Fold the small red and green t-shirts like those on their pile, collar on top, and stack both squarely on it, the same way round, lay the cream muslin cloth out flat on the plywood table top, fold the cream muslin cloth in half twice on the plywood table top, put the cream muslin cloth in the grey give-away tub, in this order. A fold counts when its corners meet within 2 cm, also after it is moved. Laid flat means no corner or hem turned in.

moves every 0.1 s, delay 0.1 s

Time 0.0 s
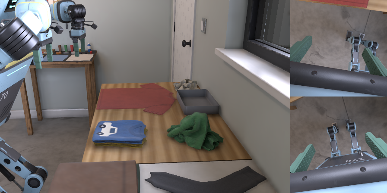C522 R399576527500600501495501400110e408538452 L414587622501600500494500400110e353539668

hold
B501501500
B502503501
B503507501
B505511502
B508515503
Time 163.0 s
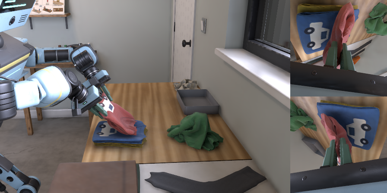C522 R463618499552577538417556500008e410565406 L463618533552577463583444500008e413585626

R512476500500500506500 L514475500500500506500
R513476500500499506500 L513475500499500506500
R513476500500498506500 L509476500500499506500
R513475500500497506500 L505475500500497506500
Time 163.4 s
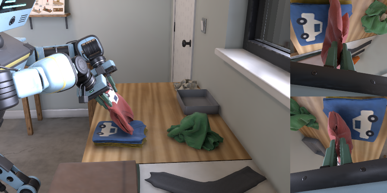C522 R468608499544581538412548499008e410560409 L469608533545581463588452501008e415579622

R513473501499494505500e503490510 L502473500500494505500
R513472501499492504500e504490512 L501472500499491505500
R513474501500491504500 L500474500499490505500
R512479500500490505500 L499478499500490504500
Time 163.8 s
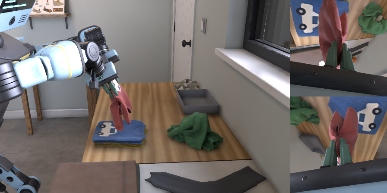C522 R474596499535584541410542490008e412557414 L470596533542584467591459510008e417572618

R511485501499489504500 L500485499500490503500
R509491501499489502500 L500491499500489502500e502488493
R508495502500489501500 L499495499500489501500e502491494
R508496502500490500500 L498496498500489500500e501492494
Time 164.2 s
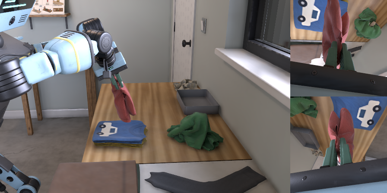C522 R478590499524586545410537476008e415558419 L470590532544586473589462524008e418567614

R507498502500490500500 L497498498500490500500
R507498502500490500500 L497498499500490500500
R506497502500490500500 L496497498500490500500
R506499502500490500500 L495499497500490500500
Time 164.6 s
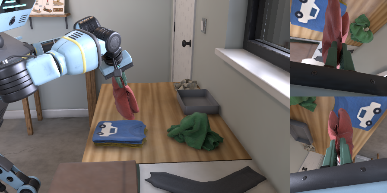C522 R482589500517586548415537463008e417560424 L469589532547586480585462537008e419565611

R505499503500490500500 L495498497500491500500
R504499503500491500500 L495498498500491500500
R503499503500492500500 L494499498500491500500
R503499502500492500500 L493500497500492500500
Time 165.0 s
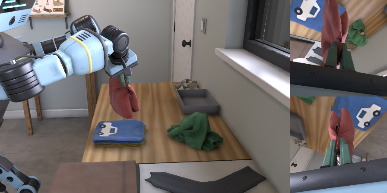C522 R484589501510586550421537451008e419561429 L467589530549586486579463549008e420563609

R502499502500492500500 L494500497500493500500
R502500502500493500500 L494499498500493500500
R501500503500494499500 L494499498500493500500
R501500502500494499500 L495500498500494500500
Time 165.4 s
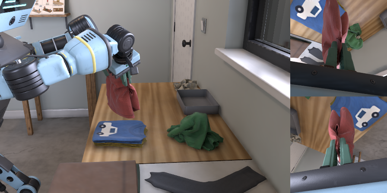C522 R485589503504586551427538442008e421562433 L464588529551586492573463558008e420561606

L497500499500496500500
R500500501
hold
hold
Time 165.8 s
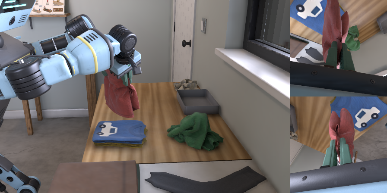C522 R485589503503586551429538440008e421562434 L463588529551586494571463560008e421561605

hold
hold
hold
hold
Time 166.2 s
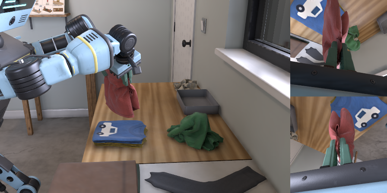C522 R485588503503586551429538440008e421562434 L463588529551586494571463560008e421561605

hold
L500500500500500500500
R501500498500502500500 L504500500500503500500
R502500496500505500500 L508500501500505500500
R502500496500507500500 L511500501499506500500
R502500496499507500500 L512500501499507500500
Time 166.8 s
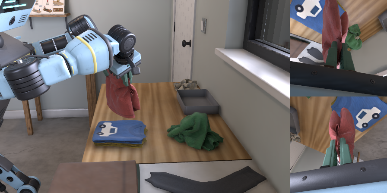C522 R485588502506586551425538445008e421562432 L466589529550586491575463555008e420562606

R502500495499507500500 L512500501500508500500
R503501495500508500500 L512500501500508500500
R504502495500508500500 L513501500499508500500
R504501495500508500500 L514501500499508500500
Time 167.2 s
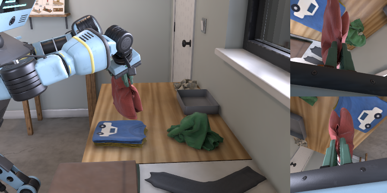C522 R487589500512586550420538454008e420561429 L471589529549586484581463546008e420564607

R505501496500509501500 L514501500500509500500
R505501496500509500500 L514501500500510500500
R506502495500509500500 L515502500500510500500
R506502495500510500500e497496495 L516502500500510500500
